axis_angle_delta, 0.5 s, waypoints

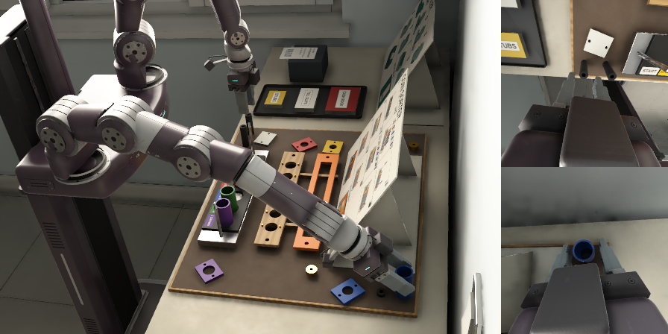R 770 -259 63, 70 10 -71, 14 -99 0, 54. L 304 291 110, -1 0 -100, -12 -99 0, 36. Base. Camera 804 -1191 1071, -26 75 -60, 96 24 -12

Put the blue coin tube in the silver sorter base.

right position: -0.1 0.1 -0.3; rotation: 0.01 -0.88 -0.48 0.1; gripper: 3.1
left position: 0.0 0.0 0.0
base: 0.0 0.0 0.0
